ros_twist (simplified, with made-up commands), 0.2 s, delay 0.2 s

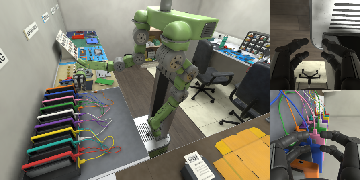R 565 -74 954, 11 96 -27, 4 27 96, 20, tips 19 -18 130, 18 18 131, -18 18 131, -18 -18 131. L 18 197 462, -27 0 -96, 0 -100 0, 30, tips 18 23 147, 18 -23 147, -18 -23 147, -18 23 147. Base. Camera 457 675 1495, -29 -72 -63, -94 35 4

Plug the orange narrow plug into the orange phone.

right_twist: {linear: {x: -0.002, y: -0.008, z: 0.026}, angular: {x: -0.29, y: 0.02, z: -0.02}}
right_gripper: {position: 0.020}
right_thumb: {thumb_x: 0.000, thumb_y: 0.000, thumb_z: 0.000}
right_index: {index_x: 0.000, index_y: 0.000, index_z: 0.000}
right_middle: {middle_x: 0.000, middle_y: 0.000, middle_z: 0.000}
right_ring: {ring_x: 0.000, ring_y: 0.000, ring_z: 0.000}
left_twist: {linear: {x: 0.000, y: 0.000, z: 0.000}, angular: {x: 0.00, y: 0.00, z: 0.00}}
left_gripper: {position: 0.030}
left_thumb: {thumb_x: 0.000, thumb_y: 0.000, thumb_z: 0.000}
left_index: {index_x: 0.000, index_y: 0.000, index_z: 0.000}
left_middle: {middle_x: 0.000, middle_y: 0.000, middle_z: 0.000}
left_ring: {ring_x: 0.000, ring_y: 0.000, ring_z: 0.000}
cmd_vel: {linear: {x: 0.000, y: 0.000}, angular: {z: 0.00}}
